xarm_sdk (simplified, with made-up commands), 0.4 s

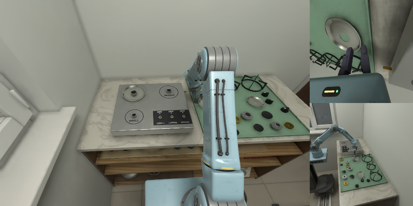R 621 -122 924, -1 -34 -94, 0 94 -34, 20. Base. Camera 20 180 1542, 68 -4 -73, -5 -100 0
arm.set_servo_cartesian([620.7, -121.8, 924.2, -159.9, -0.4, 179.6])
arm.set_gripper_position(236)
base.move(0.0, 0.0, 0.0)

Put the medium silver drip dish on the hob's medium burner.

arm.set_servo_cartesian([622.6, -126.2, 910.5, -159.9, -0.4, 179.7])
base.move(0.0, -0.1, 0.0)
